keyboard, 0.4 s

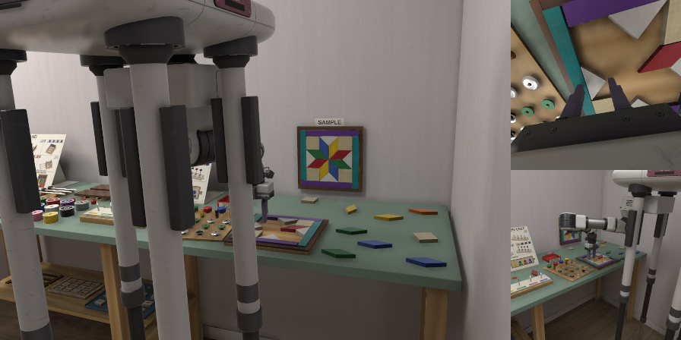R -14 432 1259, 0 100 -1, 93 -1 -37, 43. Base. Camera 479, -1 21 98, 100 4 0

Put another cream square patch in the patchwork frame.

> d37 r29 w55 e1 z19
